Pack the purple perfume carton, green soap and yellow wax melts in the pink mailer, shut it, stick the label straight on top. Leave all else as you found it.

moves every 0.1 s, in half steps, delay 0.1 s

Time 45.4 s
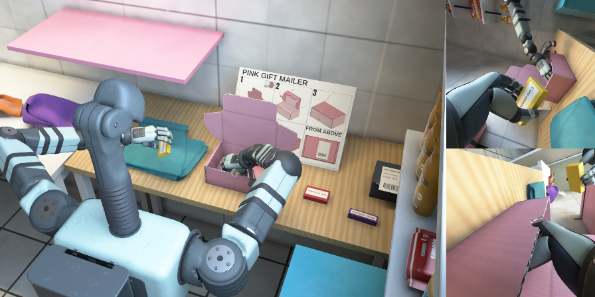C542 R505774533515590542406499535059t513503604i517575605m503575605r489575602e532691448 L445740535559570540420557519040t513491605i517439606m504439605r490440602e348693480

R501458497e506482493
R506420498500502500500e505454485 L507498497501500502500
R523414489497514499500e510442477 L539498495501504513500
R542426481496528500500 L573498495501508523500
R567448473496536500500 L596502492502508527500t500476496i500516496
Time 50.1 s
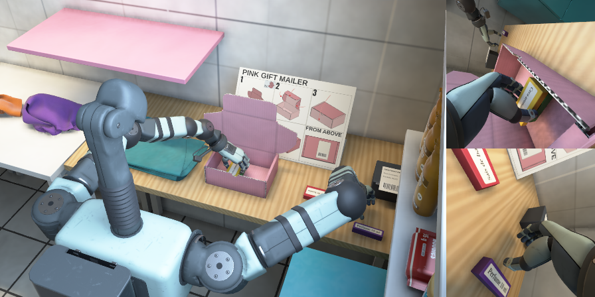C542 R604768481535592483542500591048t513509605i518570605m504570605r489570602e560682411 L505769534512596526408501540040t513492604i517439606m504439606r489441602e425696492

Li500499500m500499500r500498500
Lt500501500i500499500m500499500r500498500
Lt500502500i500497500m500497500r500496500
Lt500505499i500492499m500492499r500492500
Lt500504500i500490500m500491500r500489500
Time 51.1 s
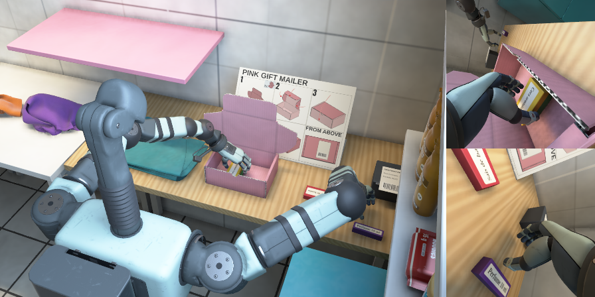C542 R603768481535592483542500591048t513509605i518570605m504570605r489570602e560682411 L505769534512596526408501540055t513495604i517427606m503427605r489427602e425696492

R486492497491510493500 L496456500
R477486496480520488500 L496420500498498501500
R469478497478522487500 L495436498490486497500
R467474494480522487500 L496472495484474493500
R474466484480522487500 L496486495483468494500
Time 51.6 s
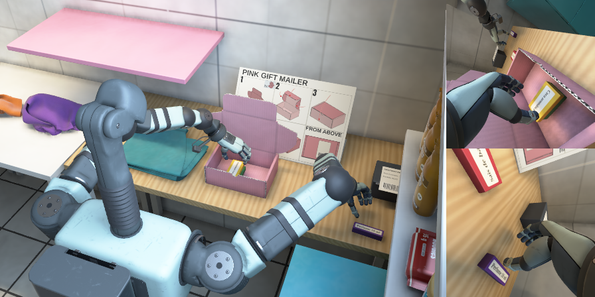C542 R599765480539586467554508584048t513509605i518570605m504570605r489570602e555679420 L505758533512597522406504533055t513494604i517427606m503427605r489427602e423688491

R487462473483518490500 L496490491483468494500t500497500m500502500r500502500
R514484460497504497500e514494475 L495490487483468494500t500494500i500504500m500505500r500505500
R536512449511490506500 L494490485482468492500t500491500i500508500m500508500r500508500
R537524453517482510500 L497490486482468492500t500489500i500510500m500511500r500510500e476508510
R520524464520478513500 L495492487483468494500t500489500i500511500m500511500r500511500
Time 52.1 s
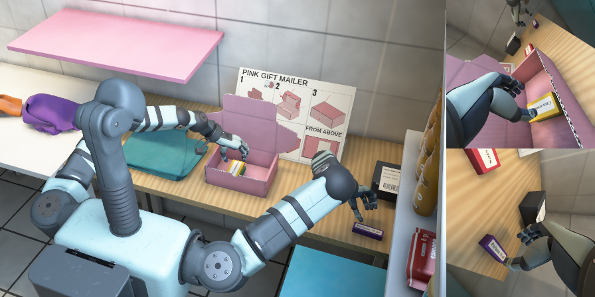C542 R602762470539584463558509581048t513509605i518570605m504570605r489570602e555676418 L504755531513599509401513501043t513488604i517432606m503433605r489433602e417686493

R507522475522476513500 L491494488483468494500t500490500i500511500m500510500
R502518482522478511500 L489494489482468492500t500495499i500505499m500501499r500506500
R498510490514486507500 L489494489483466494500t500502500i500502500m500501500r500501500
R499502496 L491494488483466494500t500501500i500502500m500502500r500503500
L491492488482468492500t500499500i500501500m500500501
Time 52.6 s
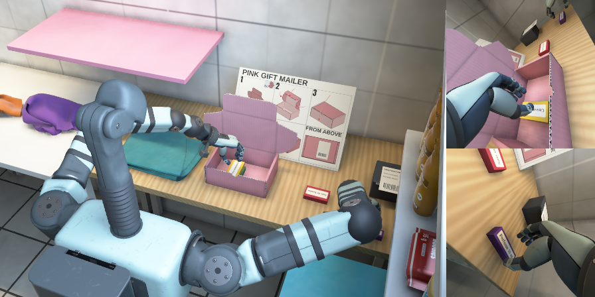C542 R604768466535592483543500590048t513509605i518570605m504570605r489570602e564681396 L503754527518598497407516468025t513479604i517442605m503442605r489442602e410686495

L491494488483468494500t501486497i500508498m500503499
L490494487483468494500t499500500i500501500m500501500
R497498497 L490492487483468494500t499501500m500501500
L489494487484468493500t500495499i500503499m500503499
L490494487484466493500t500502501i500499500m500501500
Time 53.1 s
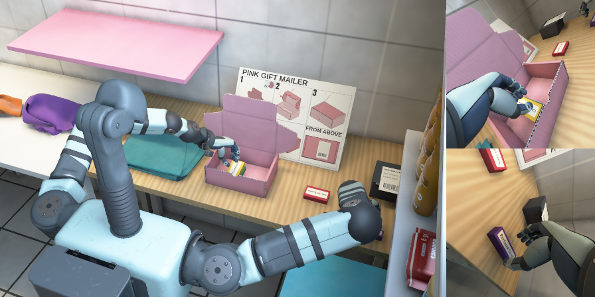C542 R604768466535592483543500590048t513509605i518570605m504570605r489570602e564681396 L501752524527596488423514438019t513476604i517445605m503444605r489445602e405685496

L490496487483466494500t500497500i500502500m500501500e493508503
L490496487483468494500t500504501i500497501m500499501
L488498485484468493500
L488498485484466493500
L490496487484466493500
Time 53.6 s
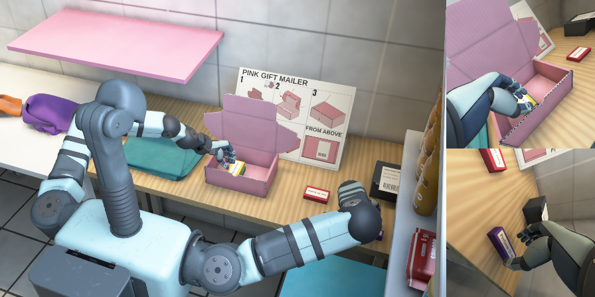C542 R604768466535592483543500590048t513509605i518570605m504570605r489570602e564681396 L499752520538591483447506415018t513476604i517445605m503445605r489445602e402686496

L490498487485470495500
L494498491490482497500
hold
hold
hold
R495500509491506495500
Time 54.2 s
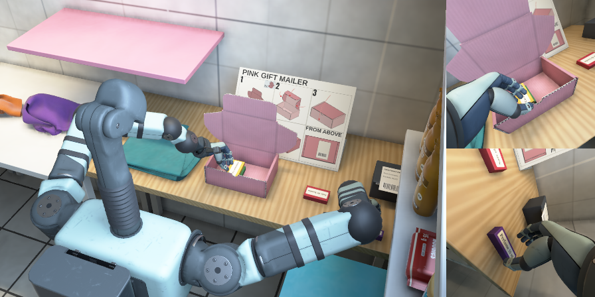C542 R604768466535592483543500590048t513509605i518570605m504570605r489570602e564681396 L498751519544588483463500407019t513476604i517445605m503445605r489445602e402686496

R493502520482512488500
R492502523481512484500 L496500500
R493500516484508483500
R501502493498496484500
R506504472511486489500
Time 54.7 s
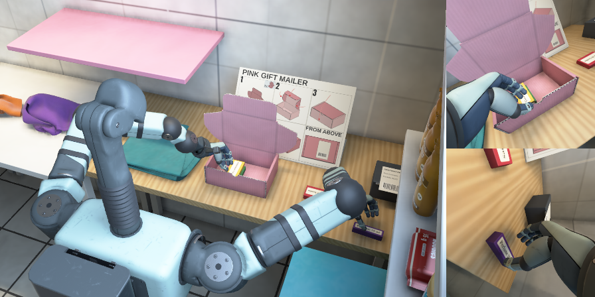C542 R603769470543585469550507586048t513509605i518570605m504570605r489570602e559679412 L498752519544588483463500407019t513476604i517445605m503445605r489445602e402686496

R502502473
R500500489504496499500
hold
hold
hold
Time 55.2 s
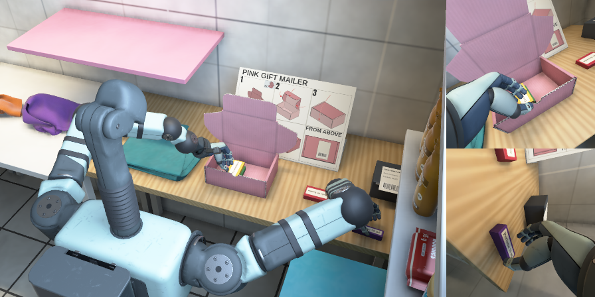C542 R604769466549584476544500590048t513509605i518570605m504570605r489570602e562680405 L498751518544588483463500407019t513476604i517445605m503445605r489445602e402685496

hold
R498496494
hold
hold
R497498499
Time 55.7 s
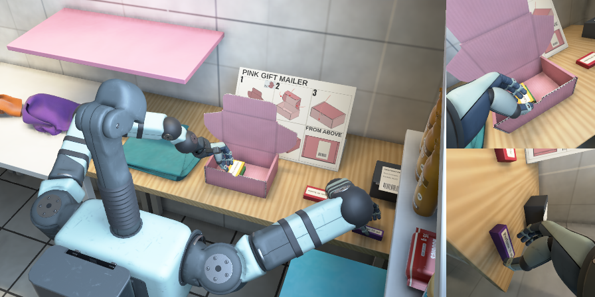C542 R604769466549584476544500590048t513509605i518570605m504570605r489570602e562680405 L498751518544588483463500407019t513476604i517445605m503445605r489445602e402685496

hold
hold
R497510499
R497524499t500502500i500498500m500499500r500498500
R497530499t500505500i500495500m500495500r500495500
R498528501
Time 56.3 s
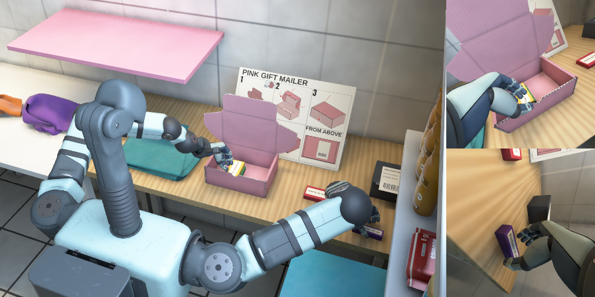C542 R604773466549584476544500590047t513510605i518569605m504570605r489570602e562681406 L498751518544588483463500407019t513476604i517445605m503445605r489445602e402685496

R497516499t500505500i500495500m500495500r500495500
Rt500504500i500495500m500495500r500495500
Rt500504500i500495500m500495500r500495500
Rt500504500i501495500m500495500r500495500
Rt500504500i501494500m500495500r500494500
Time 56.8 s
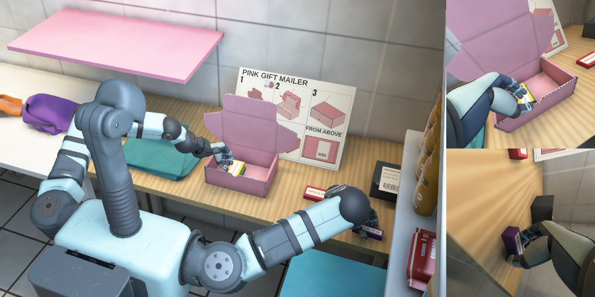C542 R604776467549584476544499590033t513516605i517563605m504561605r489562602e562683408 L498751518544588483463500407019t513476604i517445605m503445605r489445602e402685496

Rt499504500i501494500m500496500r500494500
Rt499505500i500494500m500495500r500494500
Rt500505500i500493500m500495501r500494500
Rt500501500i500493500m500495500r500494500
Ri501492500m500501500r500500499
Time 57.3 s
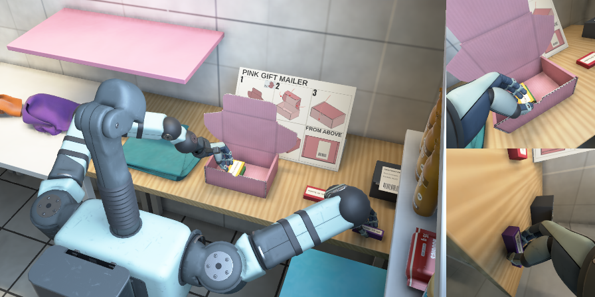C542 R604776467549584477544499590024t513520605i517557606m504556606r489554603e562683408 L498751518544588483463500407019t513476604i517445605m503445605r489445602e402685496

Rt500500499i501492499
hold
Rt501514497i500490497m500494499r500499500
Rt502525492i499486494m500491497
R495500498499498503500t504533488i499481492m500489496r501497499 L493496499
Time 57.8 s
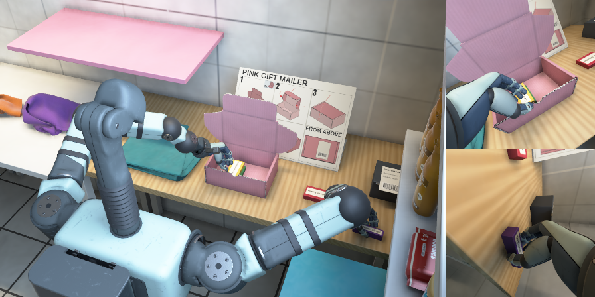C542 R604776467549584477544499590023t512519604i518554606m504556605r489554602e562683408 L498751518544588483463500407019t513476604i517445605m503445605r489445602e402685496

R483484516496488501500r501496499 L469490497497496503500
R463466536496476501500t503530488e493484505 L443484492497492508500
R442458555497470499500t502523493i499485495m500493498r500499500e487478511 L434484475497492508500
R430460562498466501500t502522493e484478524 L437488456498496505500
R422464563496462501500e482476524 L441490459500498504500
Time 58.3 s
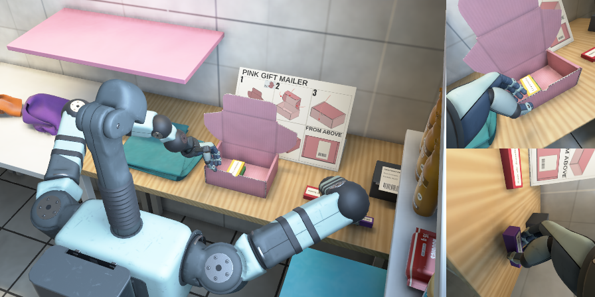C542 R595770476552584484527502596020t513521605i517554606m503554606r490552601e560680408 L486749515540590483468496405019t513476604i517445605m503445605r489445602e395682495

R420466560496464501500e482478524 L448488473501500504500
R417468557498464501500 L468492485
R416468555498464501500
R416470553498464501500
R414470549500462500500
